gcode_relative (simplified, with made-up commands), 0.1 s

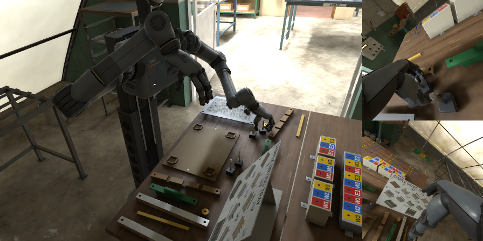R 476 -247 495, 0 0 -100, 100 0 0, 96, tips 17 -13 122, 29 106 123, 6 107 125, -18 107 121. L 515 300 29, 0 0 -100, -84 -54 0, 43, tips 17 -18 124, 26 -77 124, 6 -76 125, -15 -77 121. Base. Camera 920 -827 893, -54 62 -57, 78 62 -6

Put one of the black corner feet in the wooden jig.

T2 G91 G1 X0.2 Y-0.1 Z-1.3 A0.0 B0.0 C0.0 S35.5
T2 M100 (thumb) -0.1 -6.3 0.0
T2 M100 (index) 0.2 4.5 -0.2
T2 M100 (middle) 0.0 6.2 -0.1
T2 M100 (ring) 1.2 5.8 0.0
